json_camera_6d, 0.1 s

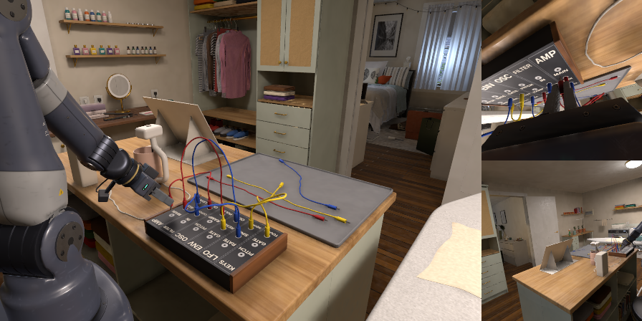R -201 107 803, 53 56 63, -60 -27 75, 11. Base. Camera 470, -1 -94 -34
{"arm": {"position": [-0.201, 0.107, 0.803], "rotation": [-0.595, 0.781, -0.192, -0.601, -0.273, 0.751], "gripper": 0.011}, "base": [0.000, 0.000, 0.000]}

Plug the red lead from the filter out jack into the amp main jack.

{"arm": {"position": [-0.196, 0.106, 0.804], "rotation": [-0.594, 0.783, -0.186, -0.598, -0.276, 0.752], "gripper": 0.000}, "base": [0.000, 0.000, 0.000]}
